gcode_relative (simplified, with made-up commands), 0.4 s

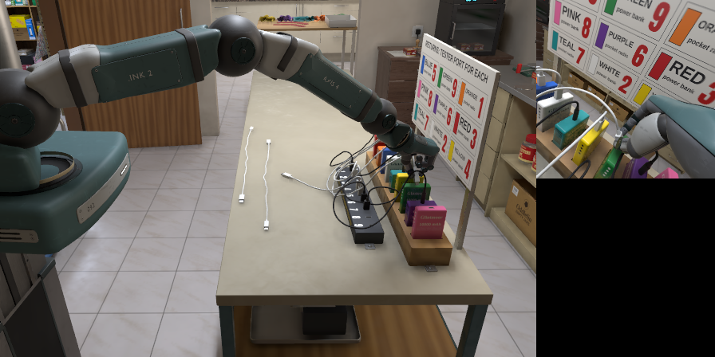R 751 412 155, 7 31 -95, 97 18 14, 0, tips 15 36 124, 16 58 126, 6 45 63. Base. Camera 473 -588 639, -8 89 -45, 100 8 -1

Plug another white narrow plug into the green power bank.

G91 G1 X0.2 Y-2.4 Z1.1 A0.6 B0.4 C-0.4 S0.2
M100 (thumb) -0.8 -5.5 2.7
M100 (index) -1.6 6.1 3.0
